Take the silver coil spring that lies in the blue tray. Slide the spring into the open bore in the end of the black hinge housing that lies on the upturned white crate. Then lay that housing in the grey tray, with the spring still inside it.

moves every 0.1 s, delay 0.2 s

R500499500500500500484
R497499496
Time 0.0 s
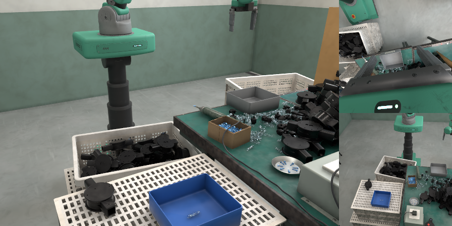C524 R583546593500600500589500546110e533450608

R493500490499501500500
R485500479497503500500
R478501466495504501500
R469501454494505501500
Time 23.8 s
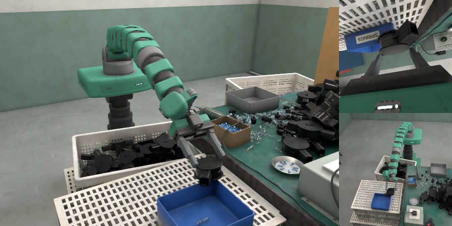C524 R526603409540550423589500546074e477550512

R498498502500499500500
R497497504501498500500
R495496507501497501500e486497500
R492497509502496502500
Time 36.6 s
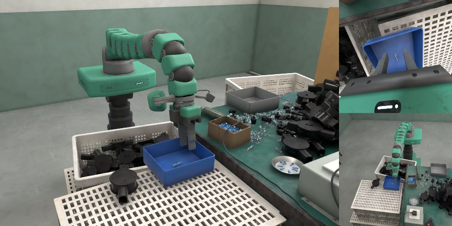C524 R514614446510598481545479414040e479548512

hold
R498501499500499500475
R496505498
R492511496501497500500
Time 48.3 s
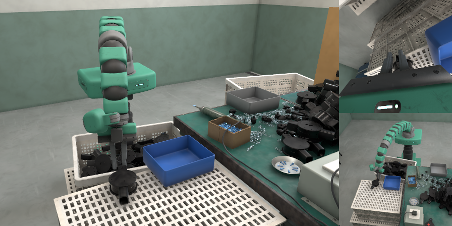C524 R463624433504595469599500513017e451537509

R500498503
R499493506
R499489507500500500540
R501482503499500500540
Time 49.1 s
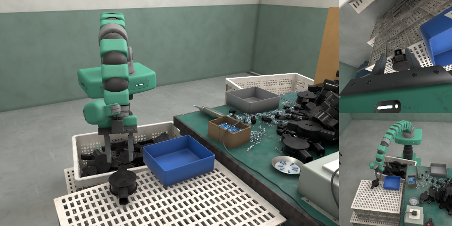C524 R464617434504594467599500513057e451533511

R506490493497500500500
R503494496
hold
hold
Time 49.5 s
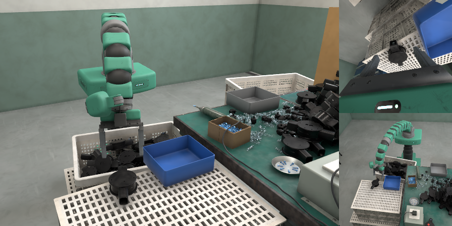C524 R467612430504593464599500513094e453532510

R500499495498500500500
R501501488497499499500
R502504479494498499500
R502508473492498499500
R503515471492498499500
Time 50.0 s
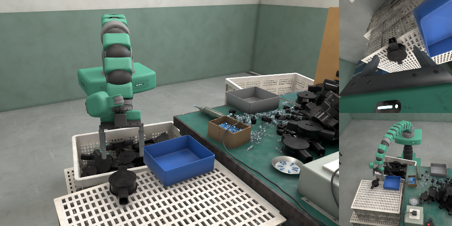C524 R467612427505592462599500513094e453534509

R502518473493499499500
R502522481495499499500
R502518488
R501514496
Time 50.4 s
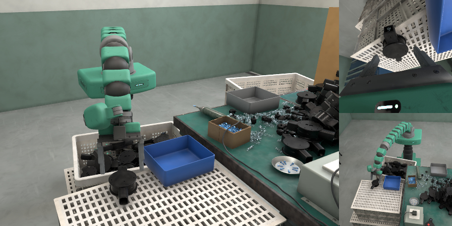C524 R468617415507588453599500516094e452547505

R501507498
hold
R499501501
R500499502500500500460
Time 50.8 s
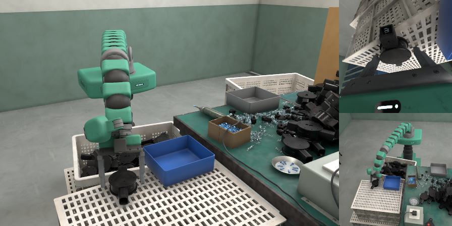C524 R469624412508587451599500517094e452556503

R500499501500500500460
R500498500500500500460
R499498500500500500460
R500498501500500500490
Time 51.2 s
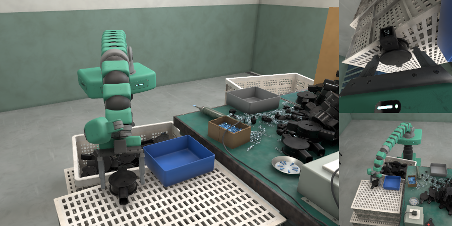C524 R469624412508587451599500517093e452556503

R500499501500500500490
R500499501500500500490
hold
hold
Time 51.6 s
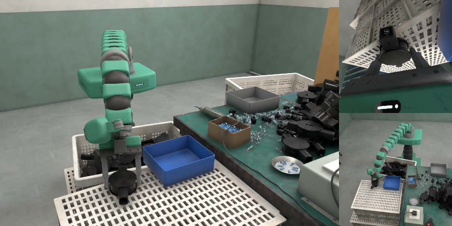C524 R469624412508587451599500517075e452556503

hold
hold
R500497500
R500494500
R500487501
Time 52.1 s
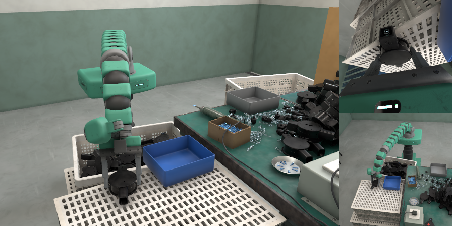C524 R469624412508587451599500516075e452556503

R500481501
R501473503
R504468505500499500500
R511464512500497500500
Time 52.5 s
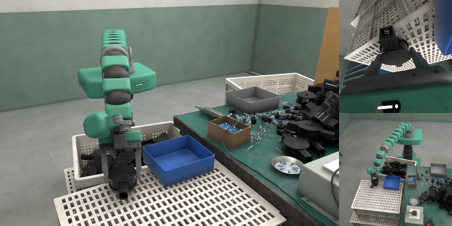C524 R469619412508587451599500516075e452553503

R517465519501495500500
R525466529502493501500
R530472535502491501500
R538478543502489501500
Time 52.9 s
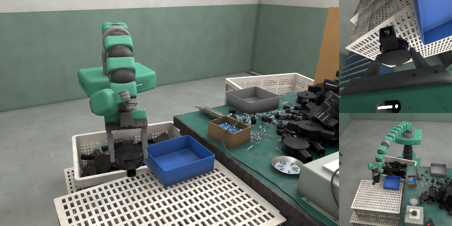C524 R474605418510587451598500522075e454539507

R543483549503487501500
R546489554504487501500
R546491553503487501500
R548493554502486501500
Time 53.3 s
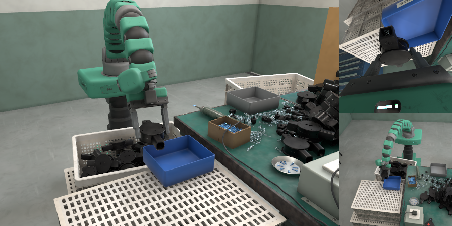C524 R490597436516588456593502537075e462520519

R548497555503485500500
R548498554503486500500
R548499554502486500500
R549499555501486500500
